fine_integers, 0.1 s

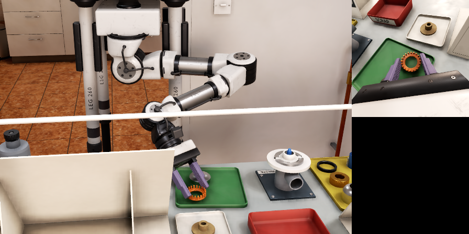R 681 193 29, 60 48 -63, 62 -78 0, 51. Camera 1633 124 663, -91 2 -41, 2 100 0
68061,19300,2941,-24627,-8643,-11666,5064

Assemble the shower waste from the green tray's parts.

67416,22154,6341,-23925,-9711,-11335,4024
